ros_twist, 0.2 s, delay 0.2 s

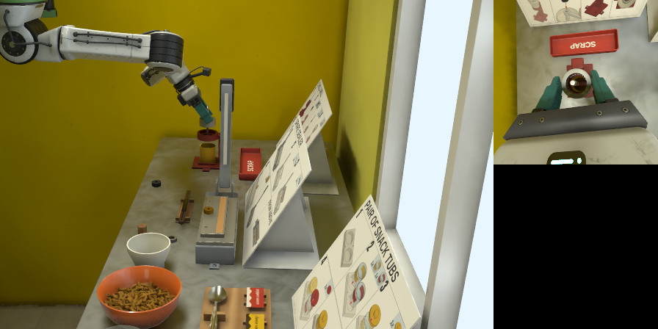R 906 59 173, 51 -24 -83, -42 -91 0, 55. Base. Camera 25 -1682 790, 47 80 -38, 86 -50 2

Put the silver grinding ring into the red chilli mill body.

twist: {linear: {x: 0.001, y: -0.001, z: -0.019}, angular: {x: 0.00, y: 0.00, z: 0.00}}
gripper: {position: 0.040}
cmd_vel: {linear: {x: 0.000, y: 0.000}, angular: {z: 0.00}}
